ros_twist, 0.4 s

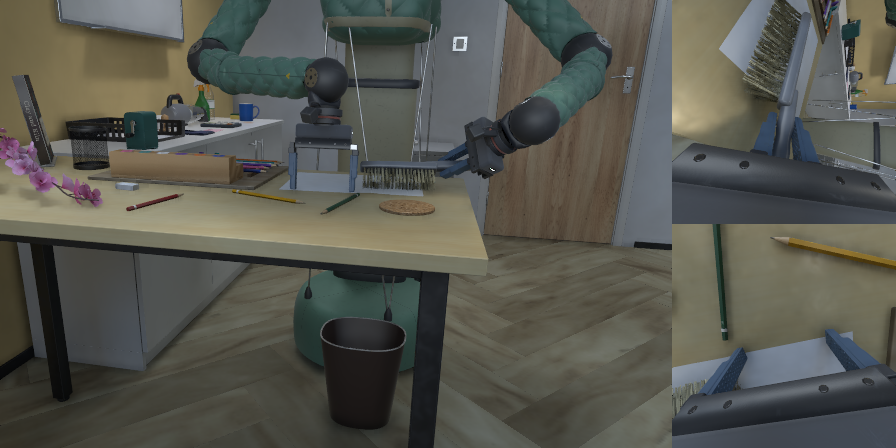R 747 -15 754, 15 1 -99, 7 -100 0, 110. L 644 233 787, -46 -72 -52, -63 -15 76, 22. Base. Camera 1739 190 958, -95 -17 -27, -18 98 2

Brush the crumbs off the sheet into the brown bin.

right_twist: {linear: {x: 0.000, y: 0.000, z: 0.000}, angular: {x: 0.00, y: 0.00, z: 0.00}}
right_gripper: {position: 0.110}
left_twist: {linear: {x: -0.007, y: 0.000, z: 0.040}, angular: {x: 0.00, y: 0.00, z: 0.00}}
left_gripper: {position: 0.000}
cmd_vel: {linear: {x: 0.000, y: 0.000}, angular: {z: 0.000}}
